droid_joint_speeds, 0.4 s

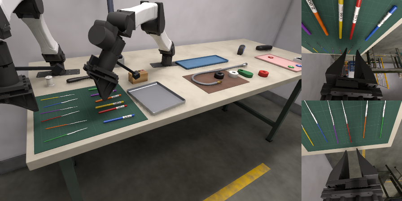R joints -10 32 75 72 91 66, 461 -329 66, 2 -2 -100, 97 26 1, 27. L joints 45 54 41 54 77 -33, 458 -119 67, 19 -51 -84, 98 18 12, 27. Camera 1004 -159 396, -78 31 -54, 33 94 5

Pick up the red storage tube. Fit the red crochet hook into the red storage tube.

[0.00, 0.00, 0.00, 0.00, 0.00, 0.00, 0.64, 0.00, 0.01, 0.04, -0.02, 0.00, -0.01, 0.64]
